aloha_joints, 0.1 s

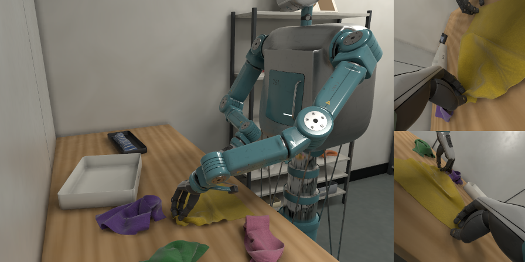R joints 26 24 -81 106 -24 -80 86, 364 -52 18, 21 0 -98, 98 -1 21, 13, tips 15 33 124, 21 61 126, 4 61 125. L joints 50 17 -47 44 83 -48 -97, 596 147 28, 38 0 -93, -7 100 -3, 4, tips 15 -39 123, 21 -57 125, 4 -58 124. Torso joints 376. Base. Camera 849 914 532, -36 -89 -29, -92 38 -2
[0.866, 0.297, -0.821, 0.767, 1.450, -0.839, -1.684, 0.04, 0.015, -0.039, 0.123, 0.021, -0.057, 0.125, 0.004, -0.058, 0.124, 0.461, 0.415, -1.422, 1.851, -0.416, -1.393, 1.506, 0.13, 0.015, 0.033, 0.124, 0.021, 0.061, 0.126, 0.004, 0.061, 0.125, 0.376, 0.000, 0.000, 0.000]

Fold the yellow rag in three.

[0.864, 0.307, -0.819, 0.779, 1.450, -0.844, -1.681, 0.23, 0.015, -0.027, 0.125, 0.021, -0.066, 0.126, 0.004, -0.066, 0.125, 0.457, 0.415, -1.426, 1.843, -0.418, -1.390, 1.510, 0.23, 0.014, 0.024, 0.126, 0.021, 0.061, 0.126, 0.004, 0.060, 0.125, 0.376, 0.000, 0.000, 0.000]
